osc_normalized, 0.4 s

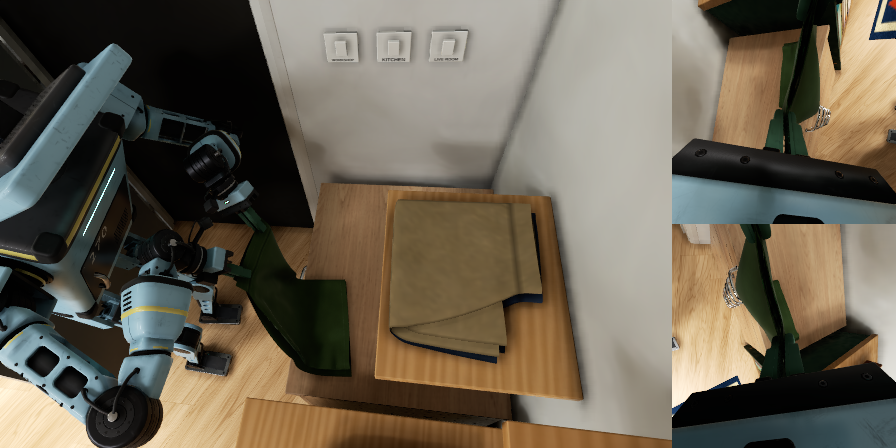R 440 -64 940, 56 14 -82, 83 -1 56, 5. L 448 68 933, 52 -37 -77, -83 0 -56, 4. Base. Camera 795 -425 1817, -15 50 -86, 99 11 -10

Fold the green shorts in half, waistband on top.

[0.039, -0.005, 0.053, 0.013, -0.005, 0.014, 1.00, 0.032, -0.004, 0.059, 0.009, -0.019, 0.014, 1.00, 0.000, 0.000, 0.000]
